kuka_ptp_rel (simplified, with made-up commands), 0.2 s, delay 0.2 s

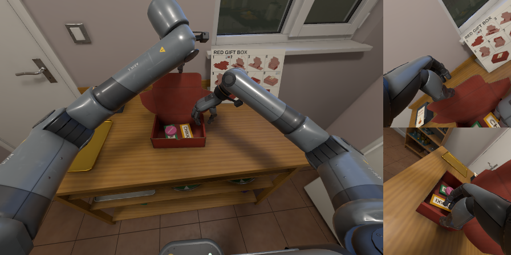R joints 48 45 -36 96 90 -79 -40, 579 -94 955, -1 0 -100, 4 100 0, 30, tips 17 24 124, 26 70 125, 6 70 124, -15 71 121. L joints 72 28 -44 93 32 -92 57, 676 -2 1166, 21 0 -98, -98 4 -21, 26, tips 17 -25 124, 25 -68 125, 6 -68 124, -14 -68 121. Torso joints 649. Base. Head -4 47. Camera 129 -6 1404, 68 -5 -73, -7 -100 0

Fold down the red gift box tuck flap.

R: PTP_REL {A1 -1.45, A2 -0.97, A3 -1.12, A4 -1.28, A5 -1.29, A6 1.72, A7 -1.70}
L: PTP_REL {A1 -2.04, A2 0.05, A3 -0.89, A4 0.88, A5 -1.51, A6 1.07, A7 0.74}
